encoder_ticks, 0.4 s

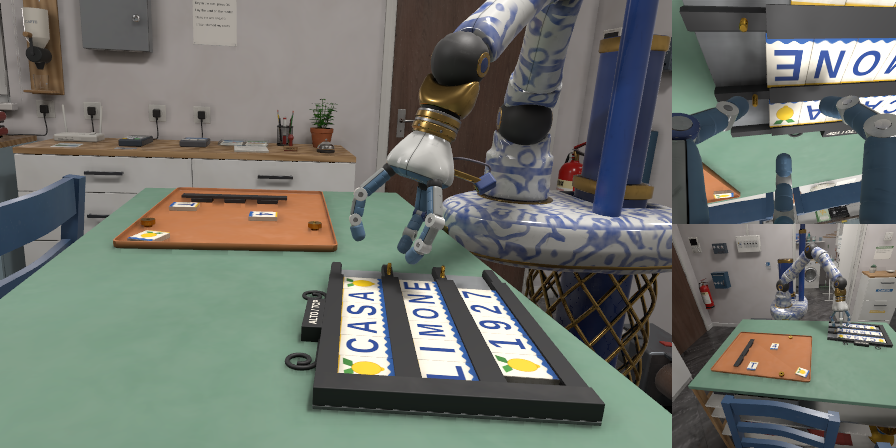R joints -76 38 -32 95 14 36 -10, 431 424 70, 31 10 -94, 57 78 27, 75, tips 0 -45 147, 39 23 147, -40 23 147. Torso joints 544. Base. Camera 593 1081 259, -12 -96 -24, -99 12 4
1179,2481,1684,3126,2211,2460,1936,75,0,-45,147,39,23,147,-40,23,147,544,0,0,2048

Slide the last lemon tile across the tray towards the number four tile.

1293,2520,1682,3076,2171,2439,1847,75,0,-46,147,39,23,147,-40,22,147,544,0,0,2048
